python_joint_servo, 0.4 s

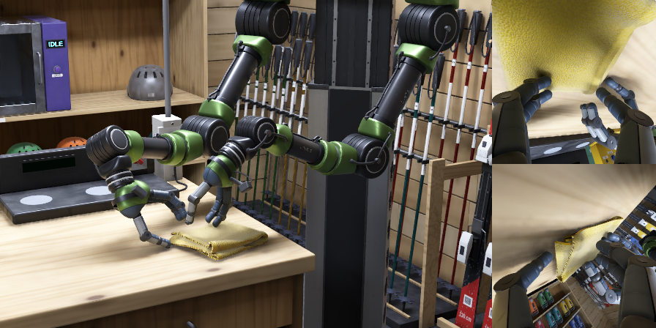R joints 20 38 66 31 -95 -163, 637 -283 938, -33 68 -65, -84 12 54, 65, tips 0 -42 145, 12 41 146, -12 41 146. L joints -41 27 87 -7 -56 -155, 587 -229 950, 16 -34 -93, 90 -33 28, 67, tips 0 43 146, 12 -42 147, -12 -41 147. Torso joints 608. Camera 2268 364 1561, -93 -27 -26, -28 96 0
right.servo_j([0.348, 0.667, 1.145, 0.549, -1.657, -2.845])
right.gripper.move(0.065)
right.move_thumb(0.000, -0.042, 0.145)
right.move_index(0.012, 0.041, 0.146)
right.move_middle(-0.012, 0.041, 0.146)
left.servo_j([-0.711, 0.477, 1.512, -0.117, -0.983, -2.708])
left.gripper.move(0.067)
left.move_thumb(0.000, 0.043, 0.146)
left.move_index(0.012, -0.042, 0.147)
left.move_middle(-0.012, -0.041, 0.147)
torso.move(0.608)

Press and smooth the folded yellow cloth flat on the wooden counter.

right.servo_j([0.346, 0.634, 1.196, 0.546, -1.677, -2.832])
right.gripper.move(0.066)
left.servo_j([-0.713, 0.468, 1.497, -0.120, -0.940, -2.699])
left.gripper.move(0.066)
left.move_thumb(0.000, 0.042, 0.145)
left.move_index(0.012, -0.041, 0.147)
